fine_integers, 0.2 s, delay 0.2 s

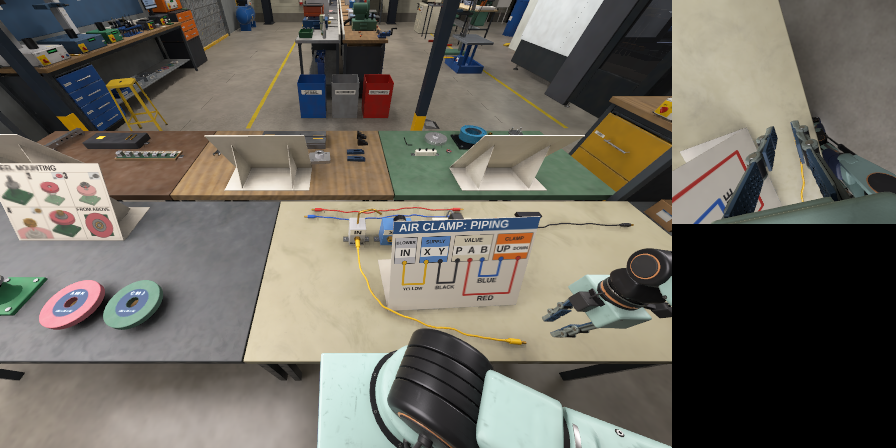R 188 -445 111, -1 -5 -100, -100 4 1, 27. Base. Head 0 49. Camera -2 134 729, 66 0 -75, 0 -100 0
18777,-44539,11132,21425,-22384,497,2750,0,0,0,3,8510

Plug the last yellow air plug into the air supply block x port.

17312,-38854,5261,20630,-23051,556,2750,10,-2,-1,-14,8506
